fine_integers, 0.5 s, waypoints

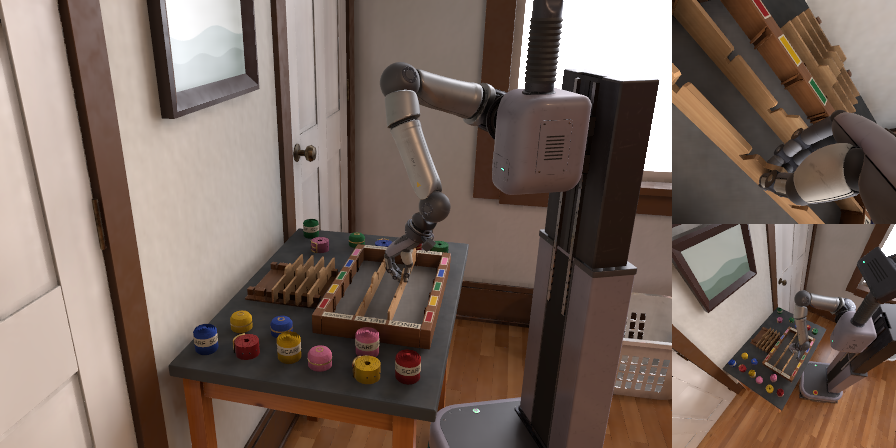R 343 -8 63, -16 -1 -99, 87 -48 -14, 1, tips 12 31 105, 17 43 102, 3 46 105, -11 47 103. Base. Camera 659 1192 679, -12 -92 -36, -99 14 -2
34337,-774,6302,-26250,-15642,2236,56,1236,3147,10509,1706,4308,10222,332,4618,10510,-1061,4691,10270,0,0,0

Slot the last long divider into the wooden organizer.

34233,-978,5319,-26203,-15632,2145,0,1525,4733,9958,1660,3054,9540,339,4545,10545,-1057,4646,10256,-10,13,-1
